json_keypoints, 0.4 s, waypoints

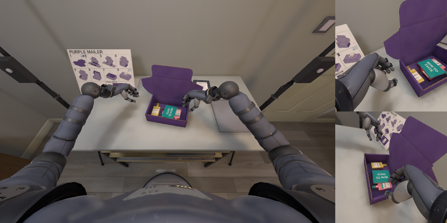R 495 -108 438, -11 27 -96, 76 64 9, 27, tips 15 26 124, 21 68 125, 4 68 125, -13 68 122, -27 71 109. L 567 191 432, -1 -49 -87, -95 28 -14, 24, tips 15 -28 124, 21 -67 125, 4 -67 125, -12 -68 121, -27 -71 109. Base. Head 0 54. Camera 123 0 920, 58 0 -81, 0 -100 0
{"right": {"points": [508.1, -140.7, 552.3, 476.9, -122.9, 435.4, 512.4, -93.2, 439.7], "thumb": [14.8, 26.4, 124.1], "index": [21.0, 67.7, 125.3], "middle": [4.4, 68.1, 124.9], "ring": [-12.6, 68.3, 121.7], "little": [-27.3, 70.6, 108.9]}, "left": {"points": [569.2, 249.6, 536.9, 546.7, 196.7, 429.4, 588.2, 184.5, 435.5], "thumb": [15.0, -28.1, 124.0], "index": [20.8, -66.5, 124.9], "middle": [3.8, -67.0, 125.1], "ring": [-12.2, -68.3, 121.2], "little": [-27.5, -70.7, 109.3]}, "base": [0.0, 0.0, 0.000], "head": [0.000, 0.951]}

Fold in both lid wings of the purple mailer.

{"right": {"points": [508.0, -197.2, 570.0, 476.2, -157.2, 458.9, 521.6, -144.9, 460.3], "thumb": [14.5, 25.9, 124.2], "index": [20.8, 67.8, 124.9], "middle": [4.4, 68.4, 124.9], "ring": [-12.6, 68.2, 121.7], "little": [-27.3, 70.4, 108.9]}, "left": {"points": [619.0, 252.5, 599.2, 607.3, 173.6, 506.5, 654.0, 179.1, 507.9], "thumb": [14.8, -25.5, 124.7], "index": [20.8, -67.0, 125.0], "middle": [3.8, -67.5, 125.7], "little": [-27.5, -70.3, 109.2]}, "head": [-0.002, 0.950]}
